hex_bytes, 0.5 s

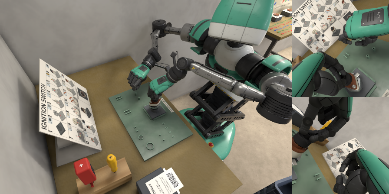R -58 635 620, -45 79 -42, -30 -57 -76, 1, tips 18 35 106, 18 59 108, 6 44 74, -10 40 66, -21 39 59. L 52 613 562, -1 100 5, 99 0 17, 3, tips 15 -39 123, 23 -60 125, 6 -54 125, -10 -43 56, -22 -42 50. Base. Camera 745, 0 74 67, 100 0 0

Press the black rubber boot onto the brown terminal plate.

800800800800800800FF48008008008008008008008008008008008008008008007FC800856800800800FFF800800800800800800800800800800800800800800800800800800
